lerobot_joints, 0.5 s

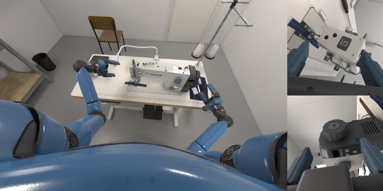R joints 45 -4 105 85 -64 13, 524 -381 158, 95 31 0, 0 1 -100, 94. L joints 25 23 102 56 -99 -145, 608 265 205, 52 -66 -55, 34 -43 84, 94. Torso joints 595. Camera 97 7 744, 50 5 -86, 10 -99 0
{"right_j1.pos": 45.3, "right_j2.pos": -4.3, "right_j3.pos": 105.3, "right_j4.pos": 84.5, "right_j5.pos": -63.6, "right_j6.pos": 12.6, "right_grip.pos": 100, "left_j1.pos": 25.4, "left_j2.pos": 22.6, "left_j3.pos": 101.9, "left_j4.pos": 55.6, "left_j5.pos": -99.0, "left_j6.pos": -144.6, "left_grip.pos": 100, "t1.pos": 595.0}

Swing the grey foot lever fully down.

{"done": true}
